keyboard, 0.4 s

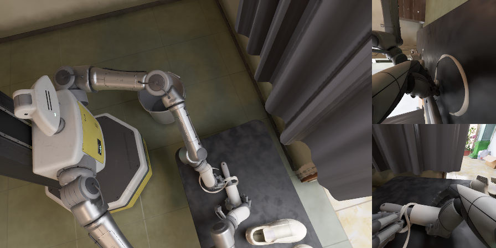R 172 1155 108, -10 82 57, 98 0 18, 45, tips 13 18 134, 25 79 135, 6 81 136, -12 81 131. L 118 1173 191, 72 68 9, -13 0 99, 0, tips 18 -46 136, 18 -56 136, 7 -47 71, -11 -44 63. Camera 1488, -4 92 38, 100 5 0

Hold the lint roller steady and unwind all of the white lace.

R> x15 thumb -1 -11 3 index 0 6 1 middle 1 4 1 ring 1 2 1 L> a12 r7 w25 middle 0 -1 -4 ring 0 -3 -2
